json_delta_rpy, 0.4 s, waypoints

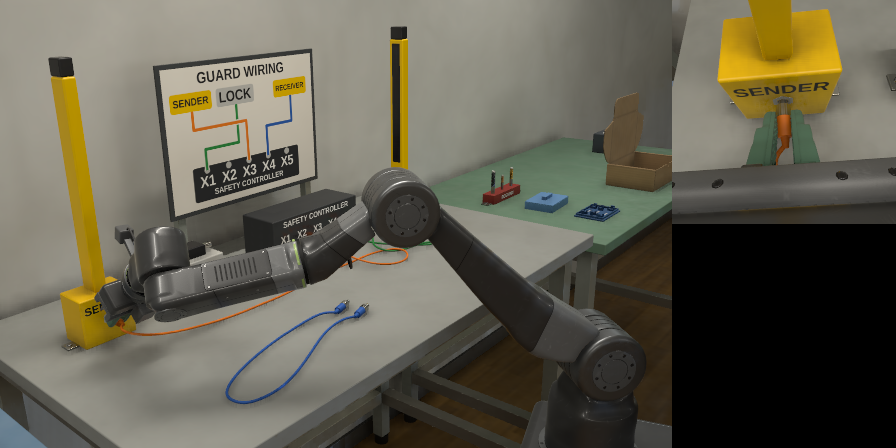R 819 280 55, 70 -23 -68, -31 -95 0, 13. Base. Camera 5 1111 569, 41 -86 -31, -91 -42 -3

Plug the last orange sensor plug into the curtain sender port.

{"arm": {"position": {"x": 12.7, "y": -5.9, "z": -0.1}, "rotation": {"roll": -0.2, "pitch": -0.8, "yaw": 0.0}, "grip": 0.00}}
